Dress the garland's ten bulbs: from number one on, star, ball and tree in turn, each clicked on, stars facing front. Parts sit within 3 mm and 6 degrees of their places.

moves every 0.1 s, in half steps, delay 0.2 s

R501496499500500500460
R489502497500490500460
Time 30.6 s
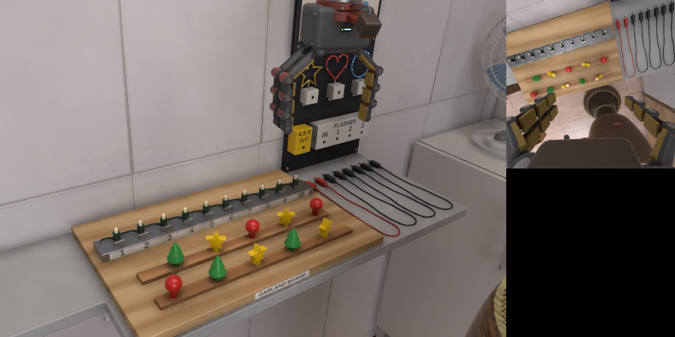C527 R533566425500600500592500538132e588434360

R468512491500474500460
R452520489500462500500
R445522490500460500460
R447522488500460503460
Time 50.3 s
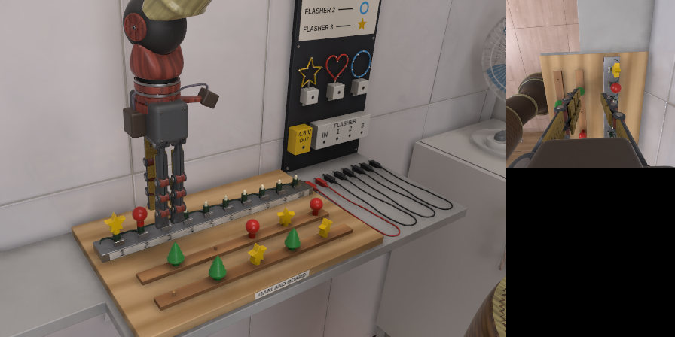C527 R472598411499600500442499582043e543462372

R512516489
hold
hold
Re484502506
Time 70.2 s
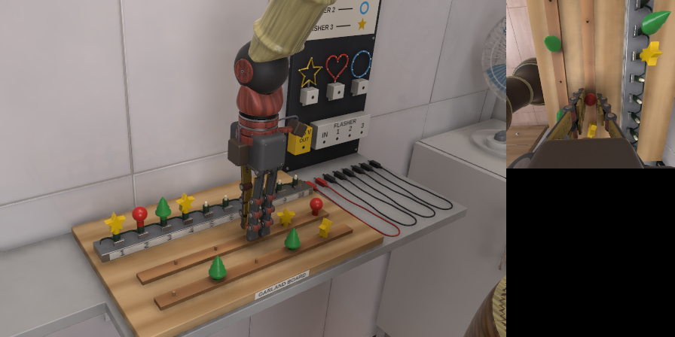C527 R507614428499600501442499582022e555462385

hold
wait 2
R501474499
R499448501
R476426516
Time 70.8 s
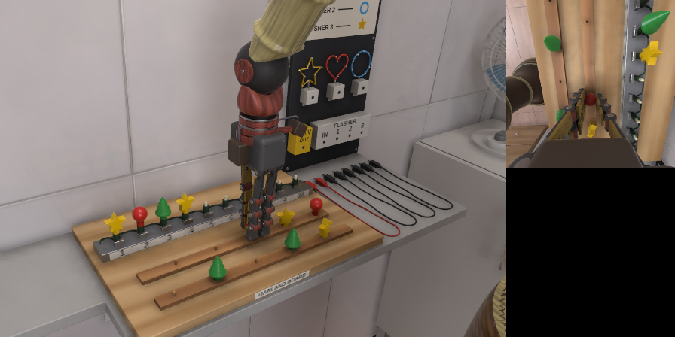C527 R507615428499600501442499582022e555462385

R452422530
R428432545
R418450552
R423472549
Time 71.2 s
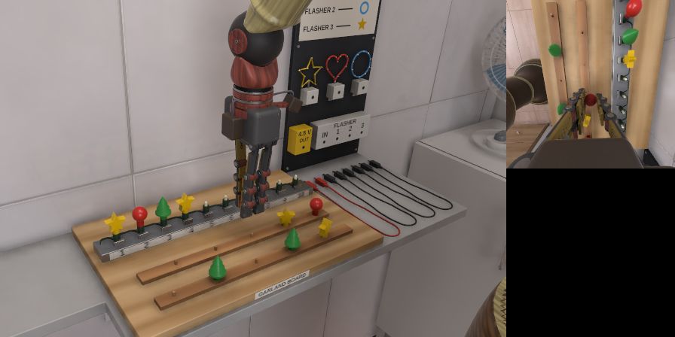C527 R503602431499600501442499582022e557457382

R438486539
R468500521
R490508506
hold
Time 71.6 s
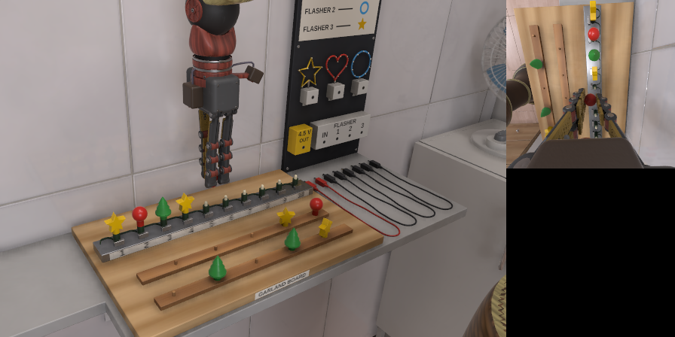C527 R487596441500600500442500582022e551463386

hold
hold
R501498499
hold
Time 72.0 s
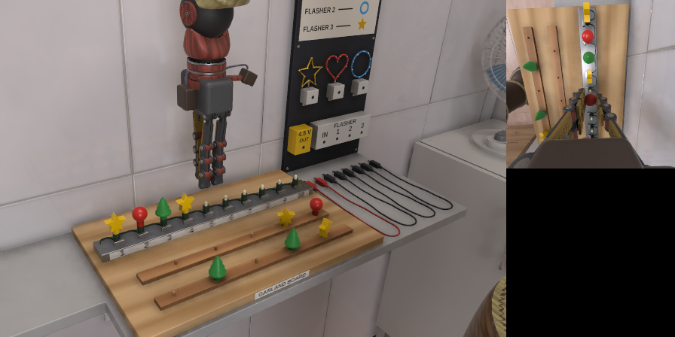C527 R486597442499600501442499582022e549464387

hold
R504518499
R504538499
R503542497
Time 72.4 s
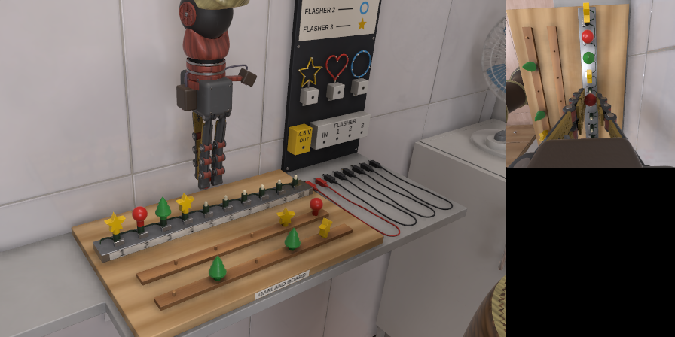C527 R486598442499600501442499582022e549464387

R501526499
R503514497500502500500
R504508499
R503504497
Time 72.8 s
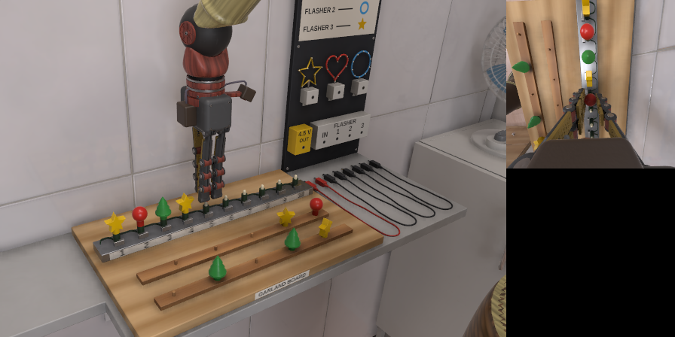C527 R485605442500600500442499582022e547468389

hold
hold
hold
R503512500
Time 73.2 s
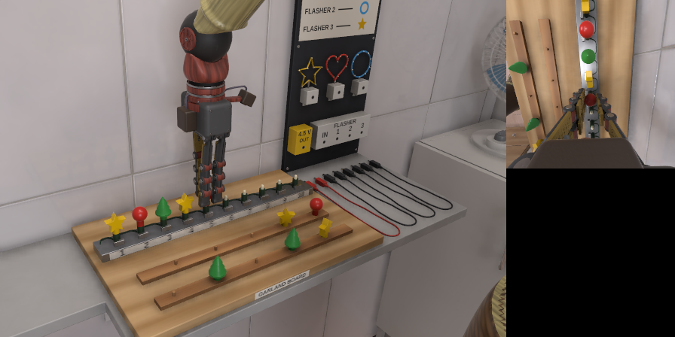C527 R486607442500600501443499582022e546469389

R503526500
R504526499
R503522497
R503508497
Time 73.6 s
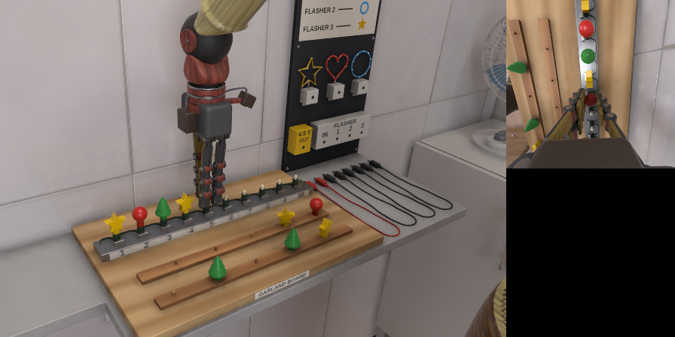C527 R486608442499600500443499582022e546470390

R503496497
R503492497
hold
hold
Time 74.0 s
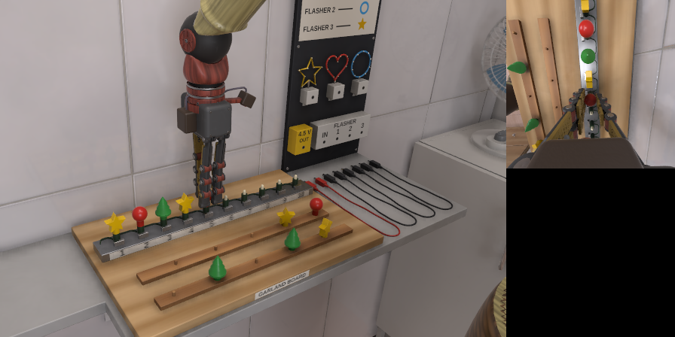C527 R486607442500600500443500582022e546470390

R503492497500498500518
hold
hold
hold
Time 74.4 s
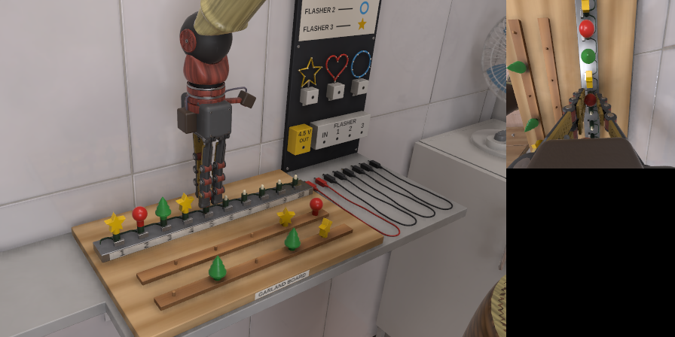C527 R486607442500600500443499582022e546469389

hold
hold
R503498500
hold
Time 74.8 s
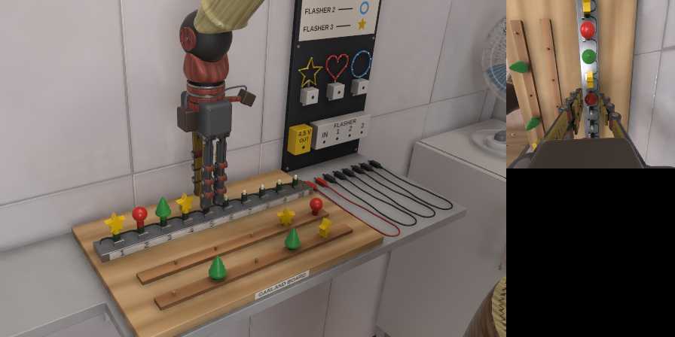C527 R486607442500600500443499582037e546469389

hold
hold
R501460499
R503428492500502500503
